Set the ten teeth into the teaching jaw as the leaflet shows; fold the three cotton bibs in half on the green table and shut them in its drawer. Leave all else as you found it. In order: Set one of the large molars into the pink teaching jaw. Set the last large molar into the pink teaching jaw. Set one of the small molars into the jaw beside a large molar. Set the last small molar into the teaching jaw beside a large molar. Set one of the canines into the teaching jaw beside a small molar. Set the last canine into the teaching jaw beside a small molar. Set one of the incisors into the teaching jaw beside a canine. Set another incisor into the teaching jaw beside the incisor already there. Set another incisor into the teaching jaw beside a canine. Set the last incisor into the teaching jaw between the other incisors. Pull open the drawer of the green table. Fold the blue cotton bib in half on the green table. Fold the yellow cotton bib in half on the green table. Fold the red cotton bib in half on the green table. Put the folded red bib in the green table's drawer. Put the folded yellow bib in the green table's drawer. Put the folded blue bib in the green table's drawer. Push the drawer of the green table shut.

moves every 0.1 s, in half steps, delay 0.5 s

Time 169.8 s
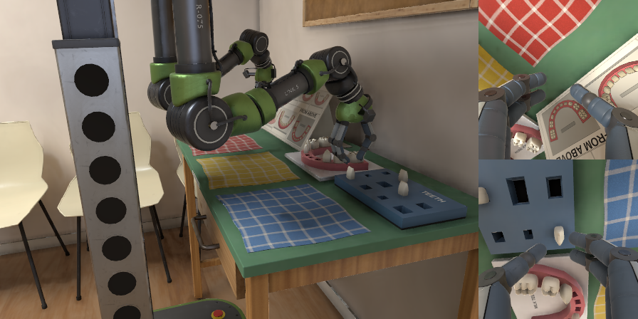C518 R567573474501600500404501473026t500477645i512521647m488521646e478537425 L520559588500600500555500584028t500523645i512478646m488478647e445537529

R498516500
R498520500
R498526500500498502500
R498528500
R500528500
R500526500
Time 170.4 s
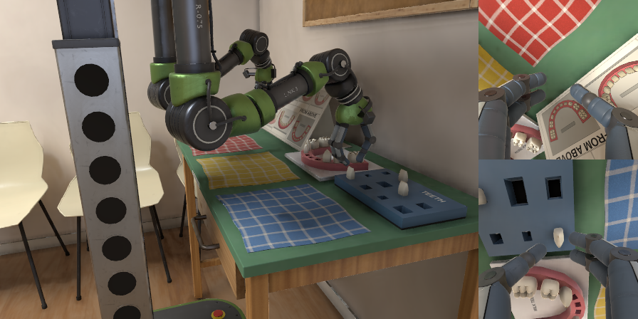C518 R566574474501600500404501473026t500477645i512521647m488521646e478537424 L520559588500600500555500584028t500523645i512478646m488478647e445537529

R498522500
R498516500
R498512500
hold
hold
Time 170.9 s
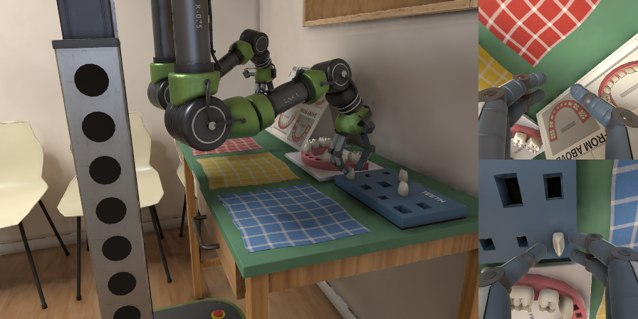C518 R566580474500600500404500472026t500477645i512521647m488521646e478537424 L520559588500600500555500584028t500523645i512478646m488478647e445537529

hold
Rt500503500i500496500m500497500
Rt500504500i500495500m500496500
hold
Rt500504500i500495500m500496500
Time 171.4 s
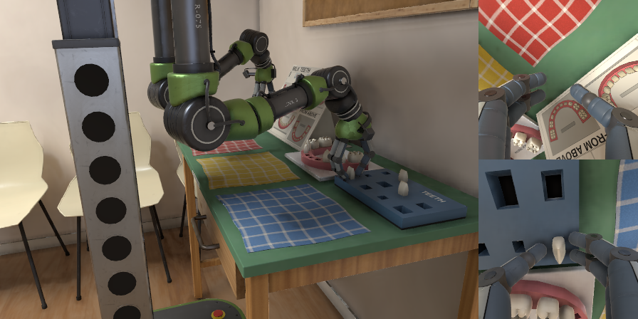C518 R567583474500600500404500472026t500477645i512521647m488521646e477537424 L520559588500600500555500584028t500523645i512478646m488478647e445537529

Rt500504500i500495500m500496500
Ri500495500
Rt500504501i500495500m500496501
Rt500504501i500499500m500496501
Rt500504500m500496500
Rt500500499m500494500
Rt500504498i500495498m500497498
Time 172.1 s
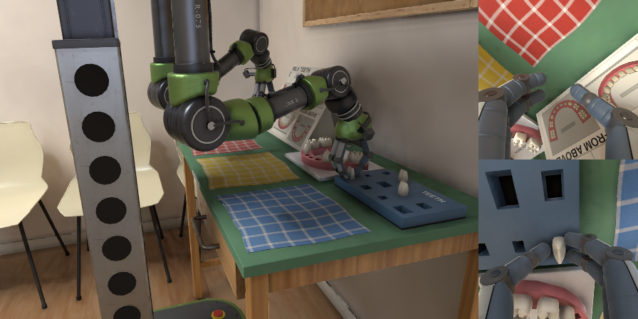C518 R567583474500600500404500472015t500483645i512515647m488516646e477537424 L520559588500600500555500584028t500523645i512478646m488478647e445537529

Rt500509496i500491497m500493497
Rt500513495i500490496m500492496
Ri500491497
Rt500510496m500492497
Ri500490496
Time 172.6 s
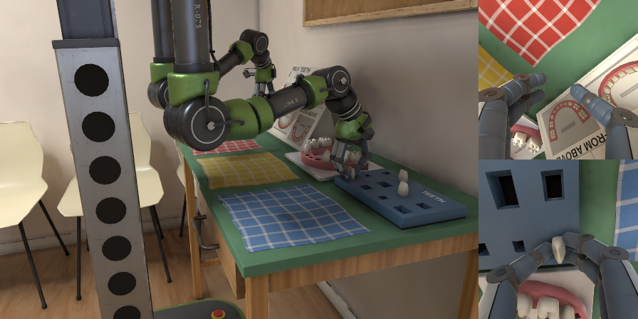C518 R567583474500600500404500472010t500486646i512513647m488512647e477537424 L520559588500600500555500584028t500523645i512478646m488478647e445537529

Rt500510496
hold
Rm500491497
R498496500t500511496i500489496
R498490500m500491496
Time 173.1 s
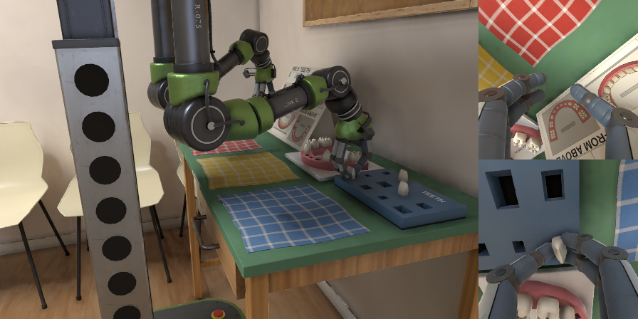C518 R567583474500600500404500472006t500488645i512512647m488511646e477537424 L520559588500600500555500584028t500523645i512478646m488478647e445537529

R498484500t500511495
R500480498
R498476498
R498472498
R498472500
R500474500
R498480500
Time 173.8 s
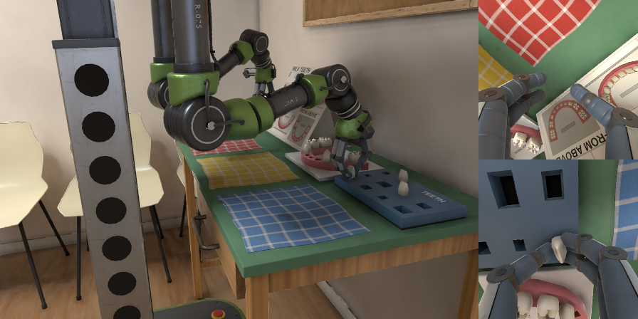C518 R566582474500600500404500472005t500488645i512511647m488510646e477537424 L520559588500600500555500584028t500523645i512478646m488478647e445537529

R500484500
hold
hold
hold
R496488501
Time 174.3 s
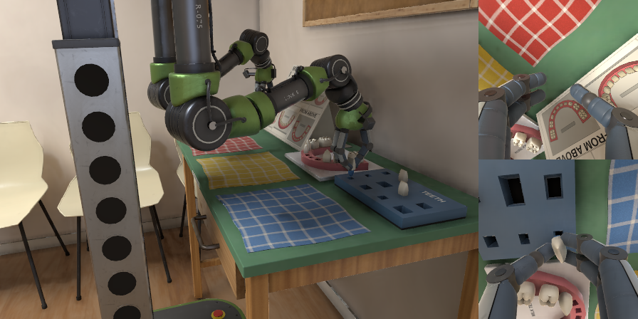C518 R566577474500600500404500473005t500488645i512511647m488510646e478537424 L520559588500600500555500584028t500523645i512478646m488478647e445537529

R495476505500502500500
R491462517500504500500
R486456528500504500500
R474464551500506500500
R465478572500506500500
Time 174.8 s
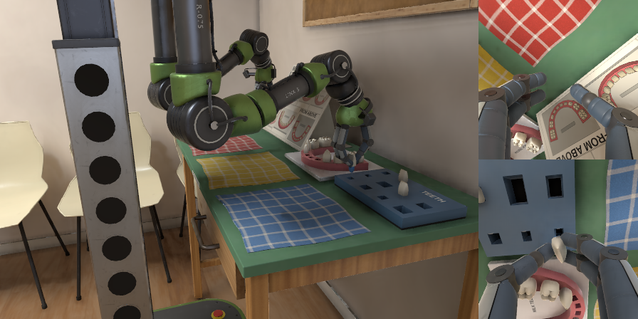C518 R567575474500600500404500472005t500488645i512511647m488510646e478537425 L520559588500600500555500584028t500523645i512478646m488478647e445537529

R459490587500508500500
R456496590500508500500
R456496590500510500500t500510496i500488495
R456498590500510500500
R458496591502508500500
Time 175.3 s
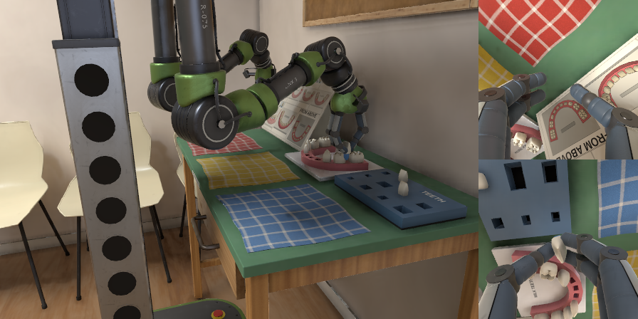C518 R564567481500600500403500475005t500488645i512511647m488510646e481537426 L520559588500600500555500584028t500523645i512478646m488478647e445537529

R458498589502508500500
R464502579502508502500
R469504568
R478506551500504500500
R484506538
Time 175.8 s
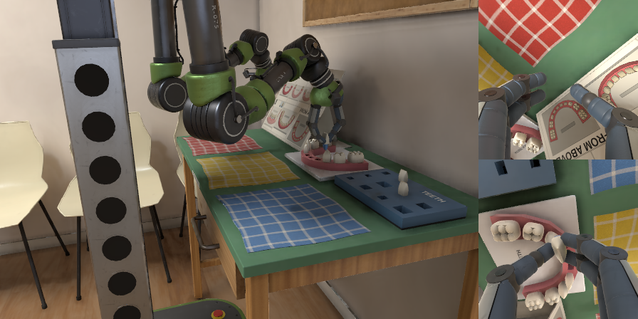C518 R554567501500600499402500482005t500488645i512511647m488510646e486537432 L520559588500600500555500584028t500523645i512478646m488478647e445537529

R493504521
R497502508
hold
hold
R498502498502504500500
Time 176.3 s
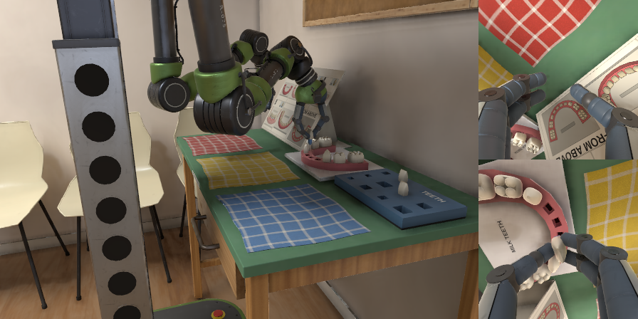C518 R548567516500600499401500487005t500488645i512511647m488510646e490536442 L520559588500600500555500584028t500523645i512478646m488478647e445537529

R498506498502508500500
R498510500500514500500
R498512500500518500500
R498512500500520500500
R498514498500520500500
R498512500500518500500
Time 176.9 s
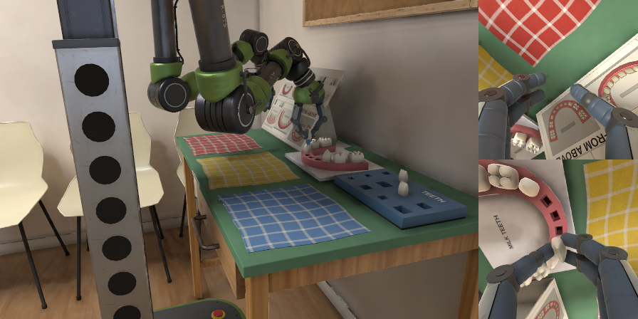C518 R547568519500600500401500487005t500488645i512511647m488510646e490535444 L520559588500600500555500584028t500523645i512478646m488478647e445537529

R498510500500514500500
hold
hold
hold
R498500498
